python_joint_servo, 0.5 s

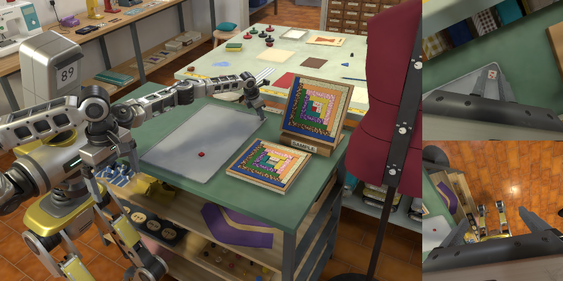R joints 150 17 -119 78 -35 98 -130, 394 -86 369, 0 0 -100, 0 -100 0, 110. L joints 56 84 -60 29 86 -66 0, 268 831 35, 12 32 -94, 82 -57 -9, 25. Torso joints 321. Base. Camera 1002 -487 927, -51 65 -56, 82 57 -8
right.servo_j([2.617, 0.303, -2.082, 1.370, -0.606, 1.716, -2.272])
right.gripper.move(0.110)
left.servo_j([0.976, 1.461, -1.041, 0.506, 1.508, -1.146, -0.006])
left.gripper.move(0.025)
torso.move(0.321)
base.move(0.000, 0.000, 0.000)

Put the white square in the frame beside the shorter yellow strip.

right.servo_j([2.616, 0.299, -2.082, 1.365, -0.605, 1.718, -2.272])
left.servo_j([0.985, 1.403, -1.033, 0.407, 1.497, -1.124, -0.054])
left.gripper.move(0.000)
